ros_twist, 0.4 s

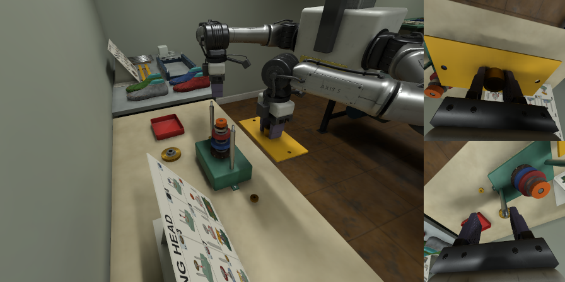R 532 -100 282, 0 0 -100, 53 85 0, 56. L 509 154 236, 0 0 -100, 18 98 0, 36. Base. Camera 907 492 572, -40 -69 -60, -85 52 -4

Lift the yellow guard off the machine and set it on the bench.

right_twist: {linear: {x: 0.062, y: 0.125, z: -0.028}, angular: {x: 0.00, y: -0.01, z: -1.34}}
right_gripper: {position: 0.056}
left_twist: {linear: {x: 0.080, y: 0.220, z: -0.186}, angular: {x: 0.00, y: 0.00, z: 0.00}}
left_gripper: {position: 0.000}
cmd_vel: {linear: {x: 0.000, y: 0.000}, angular: {z: 0.000}}
